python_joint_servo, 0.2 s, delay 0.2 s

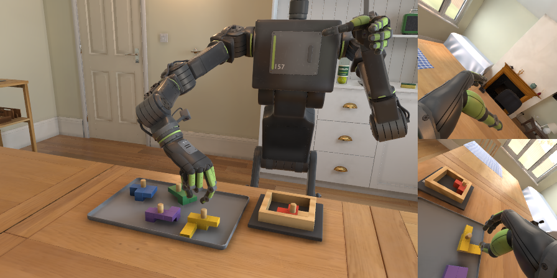R joints 65 27 -61 42 100 -68 -71, 621 -197 866, 2 4 -100, 29 95 5, 27, tips 15 26 125, 23 68 125, 6 68 125, -10 40 66, -21 39 59. L joints 41 13 -17 137 6 -91 104, 506 107 1238, 68 -71 -18, -73 -69 -2, 96, tips 15 12 123, 21 -106 124, 4 -106 125, -13 -107 122, -28 -104 102. Torso joints 448. Camera 1300 -6 1226, -93 -22 -30, -24 97 2
right.servo_j([1.143, 0.467, -1.070, 0.732, 1.751, -1.185, -1.244])
right.gripper.move(0.027)
right.move_thumb(0.015, 0.026, 0.125)
right.move_index(0.023, 0.068, 0.125)
right.move_middle(0.006, 0.068, 0.125)
right.move_ring(-0.010, 0.040, 0.066)
right.move_little(-0.021, 0.039, 0.059)
left.servo_j([0.724, 0.223, -0.303, 2.391, 0.110, -1.589, 1.808])
left.gripper.move(0.096)
left.move_thumb(0.015, 0.012, 0.123)
left.move_index(0.021, -0.106, 0.124)
left.move_middle(0.004, -0.106, 0.125)
left.move_ring(-0.013, -0.107, 0.122)
left.move_little(-0.028, -0.104, 0.102)
torso.move(0.448)

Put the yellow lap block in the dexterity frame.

right.servo_j([1.131, 0.477, -1.071, 0.759, 1.747, -1.176, -1.230])
